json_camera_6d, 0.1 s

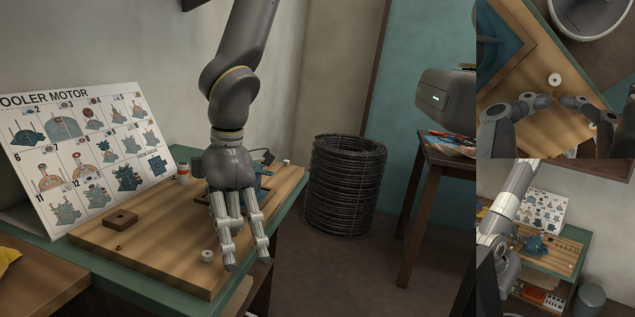R -31 137 619, -6 94 34, 37 33 -87, 13, tips 0 -19 158, 30 125 157, 0 16 160, -30 125 157. Camera 379, 6 -94 -34
{"arm": {"position": [-0.031, 0.137, 0.619], "rotation": [0.928, -0.073, 0.366, 0.368, 0.335, -0.867], "gripper": 0.013, "thumb": [0.000, -0.019, 0.158], "index": [0.030, 0.125, 0.157], "middle": [0.000, 0.016, 0.160], "ring": [-0.030, 0.125, 0.157]}}

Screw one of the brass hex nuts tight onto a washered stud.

{"arm": {"position": [-0.032, 0.145, 0.622], "rotation": [0.928, -0.070, 0.367, 0.368, 0.336, -0.867], "gripper": 0.013, "thumb": [0.000, -0.019, 0.158], "index": [0.030, 0.125, 0.156], "middle": [0.000, 0.017, 0.160], "ring": [-0.030, 0.125, 0.157]}}
